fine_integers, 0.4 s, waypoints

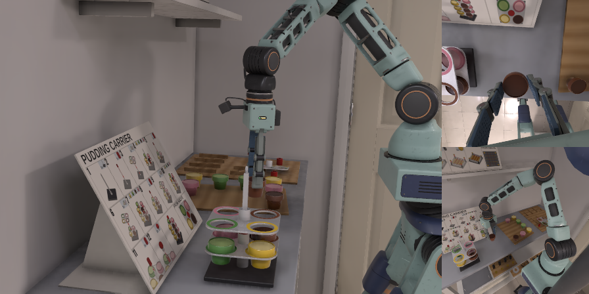R 441 190 153, 1 -1 -100, 27 -96 1, 53. Base. Camera 368 1407 474, 13 -97 -20, -99 -14 3
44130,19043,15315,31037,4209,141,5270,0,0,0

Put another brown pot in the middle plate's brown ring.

40913,34763,19157,30418,7519,120,4312,6,6,0
